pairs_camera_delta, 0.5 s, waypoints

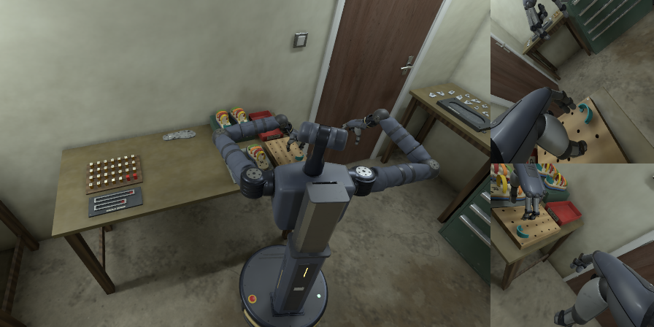R 561 -138 1562, -3 71 70, -62 -57 54, 82, tips 15 -2 124, 24 95 125, 6 95 125, -10 41 66, -21 39 59. L 274 -84 1608, -4 71 70, -94 21 -26, 59, tips 14 -10 125, 23 -83 125, 6 -84 125, -10 -40 66, -21 -39 60. Base. Camera 1143, 4 -71 -70

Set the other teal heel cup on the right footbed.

R: position x=+0 y=+0 z=+0 rotation rx=+0.0 ry=-0.1 rz=+0.0 grip=-1 thumb thumb_x=+0 thumb_y=+0 thumb_z=+0 index index_x=+0 index_y=+0 index_z=+0 middle middle_x=+0 middle_y=+0 middle_z=+0 ring ring_x=+0 ring_y=+0 ring_z=+0 little little_x=+0 little_y=+0 little_z=+0 | L: position x=+39 y=+11 z=+33 rotation rx=+0.3 ry=+0.2 rz=-0.2 grip=+1 thumb thumb_x=+0 thumb_y=-1 thumb_z=+0 index index_x=+0 index_y=+0 index_z=+0 middle middle_x=+0 middle_y=+0 middle_z=+0 ring ring_x=+0 ring_y=+0 ring_z=+0 little little_x=+0 little_y=+0 little_z=+0 | base forward=+0 left=+0 turn_left=+0.0
